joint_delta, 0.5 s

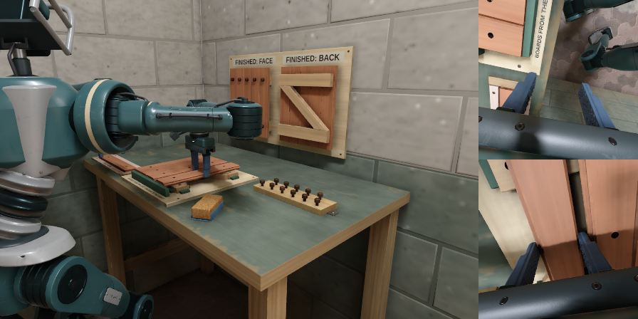R joints 77 84 -78 129 -92 90 -98, 331 -341 47, 0 0 -100, 62 79 0, 55. L joints 94 6 -81 115 -83 97 -18, 279 -47 115, 1 0 -100, -80 61 0, 61. Torso joints 308. Base. Camera -649 -682 361, 95 20 -26, 21 -98 -1

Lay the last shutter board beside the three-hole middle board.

R500499500499500500500515 L500500500500500500499500 B500500500
